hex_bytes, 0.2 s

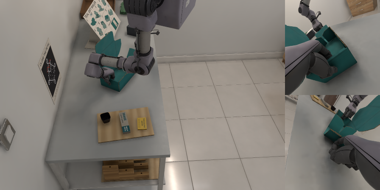R -21 1099 1480, -7 99 -10, -55 -12 -83, 0, tips 33 78 94, 26 110 121, 5 40 64, -11 38 59, -27 36 54. L -216 1057 1128, 4 100 9, -50 10 -86, 3, tips 14 -36 124, 21 -54 124, 5 -54 124, -12 -44 57, -28 -40 51. Base. Camera 1110, -1 72 69, 100 2 0

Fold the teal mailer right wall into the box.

8148DC8857877FD7FEFFF800800800800800800800800800800800800800800800800800800800800800FFF800800800800800800800800800800800800800800800800800800
